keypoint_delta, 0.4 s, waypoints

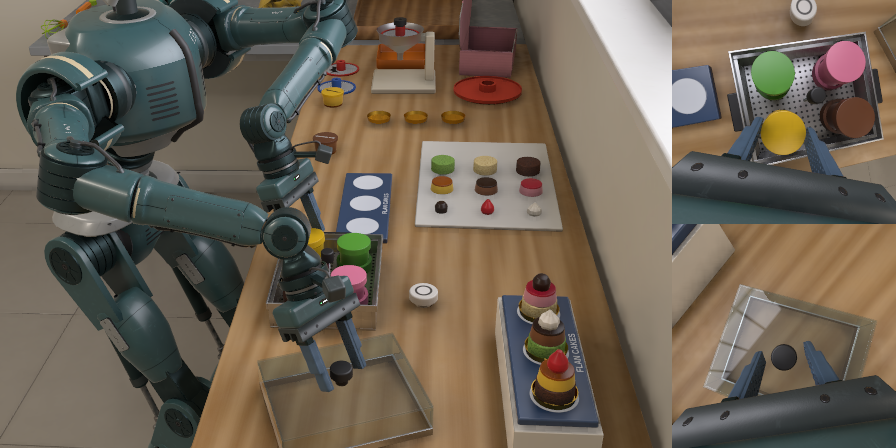R -21 766 901, 32 89 -31, -70 0 -71, 54. L -77 755 1250, 31 94 -17, -47 0 -88, 57. Base. Camera 838, -2 51 86, 100 4 0

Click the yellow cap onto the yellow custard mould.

R500500500 L512502493483508521473508503 B500500500
